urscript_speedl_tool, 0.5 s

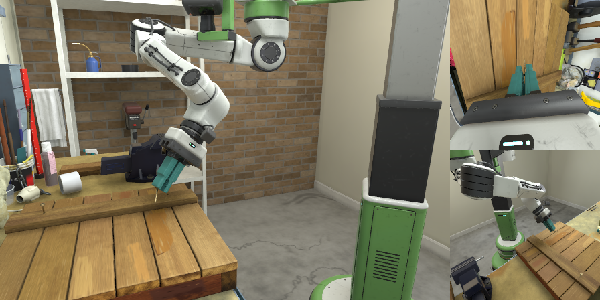R -141 249 648, -48 76 -44, -61 -65 -45, 9. Camera 1298, 0 25 97, 100 0 0

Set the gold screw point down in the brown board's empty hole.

speedl(in_tool([-0.080, -0.044, -0.047, -0.01, 0.20, -1.41]), a=5)
rq_move(254)
